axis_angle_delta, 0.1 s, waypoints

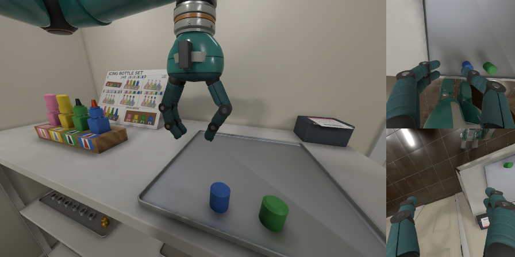R 398 -316 367, 0 0 -100, 0 100 0, 126, tips 0 -75 146, 12 74 147, -12 74 147. L 355 198 122, -1 0 -100, 31 -95 0, 40, tips 0 29 145, 12 -28 147, -12 -28 147. Base. Head 39 20. Camera 180 59 207, 73 59 -34, 63 -78 0

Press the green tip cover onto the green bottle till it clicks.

right position: -0.1 0.1 0.0; rotation: 0.86 0.48 -0.15 0.4; index: 0.0 0.0 0.0; middle: 0.0 0.0 0.0
left position: 0.4 -5.4 -1.1; rotation: 0.97 0.13 0.20 1.6; gripper: 4.0; thumb: 0.0 0.0 0.0; index: 0.0 -0.1 0.0; middle: 0.0 0.0 0.0
base: 0.0 0.0 0.0
